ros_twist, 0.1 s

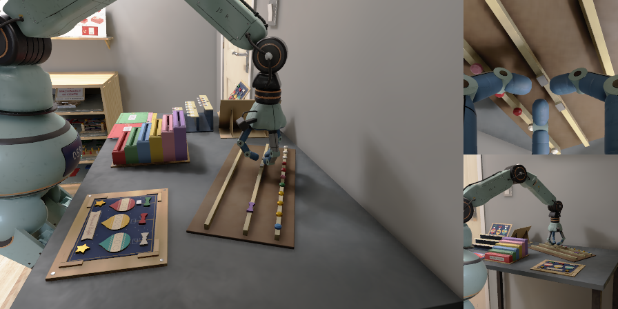R 557 -224 36, 0 0 -100, -13 99 0, 22, tips 0 -19 133, 16 9 133, -16 9 133. Base. Camera 349 -848 336, 18 90 -40, 98 -19 2

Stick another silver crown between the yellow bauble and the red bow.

twist: {linear: {x: -0.005, y: -0.009, z: -0.039}, angular: {x: 0.00, y: 0.00, z: 0.00}}
gripper: {position: 0.022}
thumb: {thumb_x: 0.000, thumb_y: 0.000, thumb_z: 0.000}
index: {index_x: 0.000, index_y: 0.000, index_z: 0.000}
middle: {middle_x: 0.000, middle_y: 0.000, middle_z: 0.000}
cmd_vel: {linear: {x: 0.000, y: 0.000}, angular: {z: 0.00}}
